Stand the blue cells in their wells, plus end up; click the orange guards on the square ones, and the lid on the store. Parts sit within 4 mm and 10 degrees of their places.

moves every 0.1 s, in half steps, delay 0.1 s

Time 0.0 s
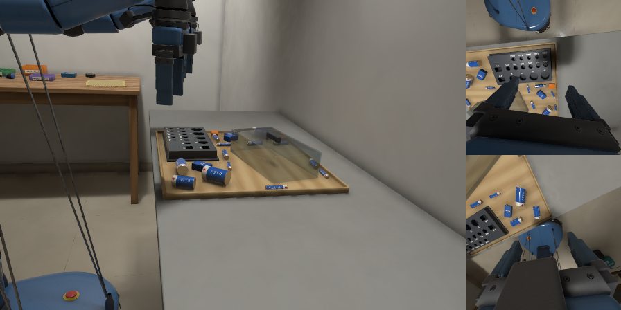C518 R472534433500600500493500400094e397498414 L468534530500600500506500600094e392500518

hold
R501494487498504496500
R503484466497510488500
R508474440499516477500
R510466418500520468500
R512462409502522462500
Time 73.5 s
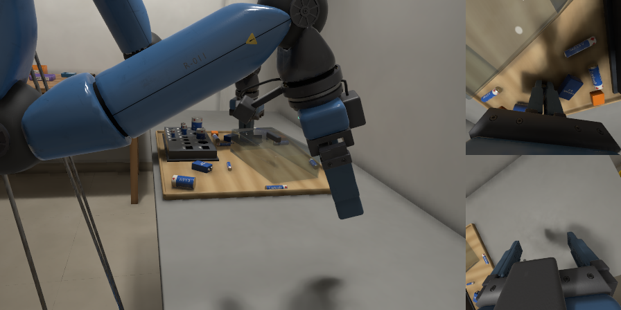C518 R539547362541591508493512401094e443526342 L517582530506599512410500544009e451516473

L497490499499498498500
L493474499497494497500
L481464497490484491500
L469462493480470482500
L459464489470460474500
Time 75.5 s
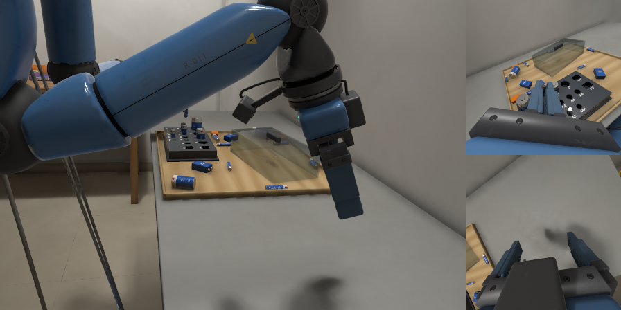C518 R539547362541591508493512401094e443526342 L470556519593530480471531409009e418526451

L465536484455482486500
L480538489474490494500
L491528495487496499500
L497512499
hold
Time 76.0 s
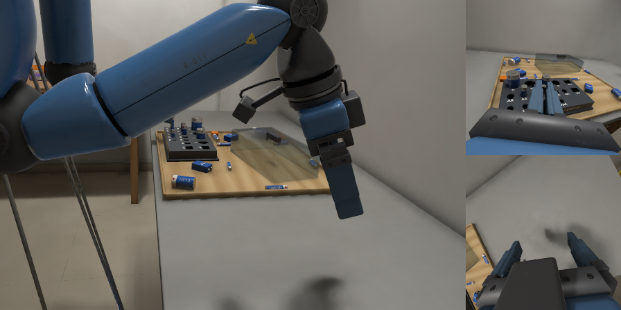C518 R539547362541591508493512401094e443526342 L462564515598513488487501401009e418526450

L500500500
hold
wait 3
L500502500
L501504502500502500500
L501506502
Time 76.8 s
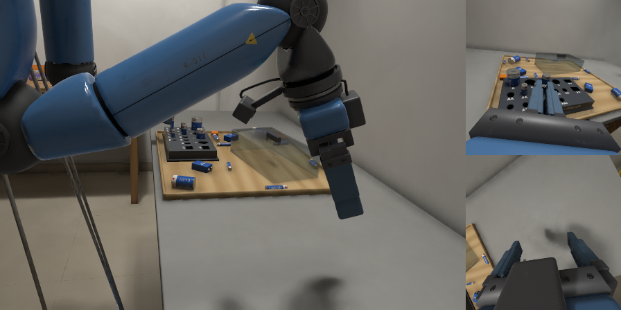C518 R539547362541591508493512401094e443526342 L462565516598514487487500401009e418526450

L500510500
L500512500
L500510500
L500510500
L500510500
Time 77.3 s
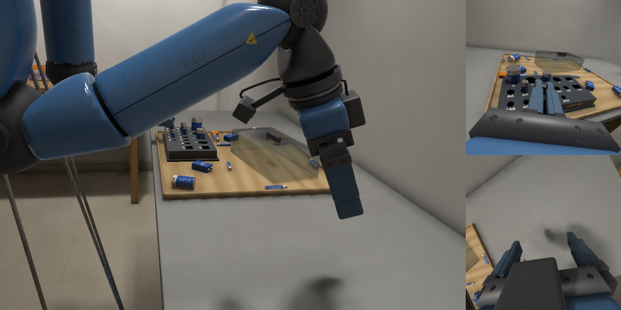C518 R539547362541591508493512401094e443526342 L462567516598513487486500401009e417526452

L500510500
L500512500
L500512500
L500510500
L500506500
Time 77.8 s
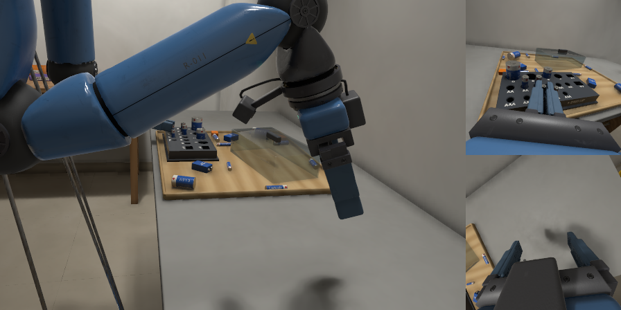C518 R539547362541591508493512401094e443526342 L462570516598514487487500401009e417526454

hold
hold
L499500498500500500540
L499500498500500500540
L500500500500500500540
L500500500500500500540
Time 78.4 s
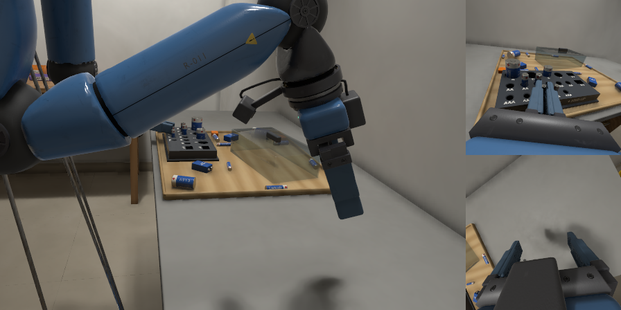C518 R539547362541591508493512401094e443526342 L462571516598514487487500401010e417526454

L500500500500500500540
L500500500500500500527
hold
L500498500
hold
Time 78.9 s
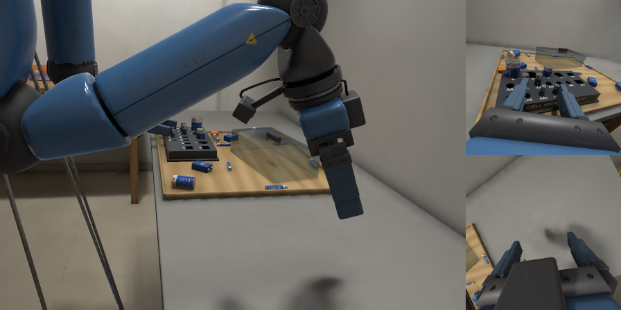C518 R539547362541591508493512401094e443526342 L462572516598514487487500401059e417526454

L500486500
L500466500
L512454497506508500500
L531452496517518499500
L551456492528530499500
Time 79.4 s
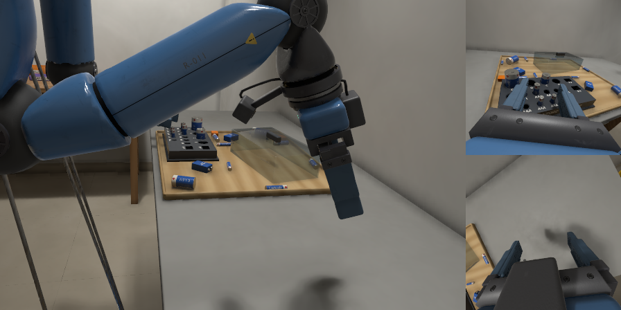C518 R539547362541591508493512401094e443526342 L463565515598514485484502401059e418526452

L569464484537542500500
L577474477541548500500
L577480471543548500500
L575484467545548499500
L575486467545550499500
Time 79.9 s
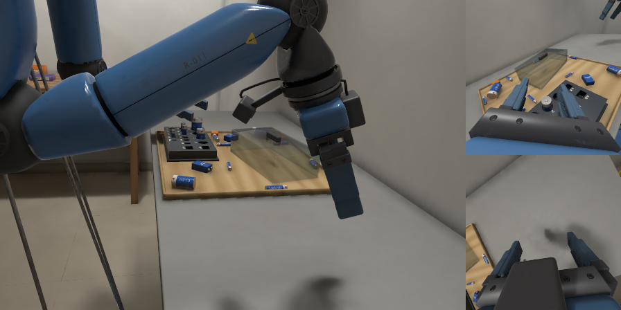C518 R539547362541591508493512401094e443526342 L484556510584527453446536424059e420525459

L575490467545550499500
L573494468545550499500
L574496470545550499500
L577498471545548499500
L579498472544548497500
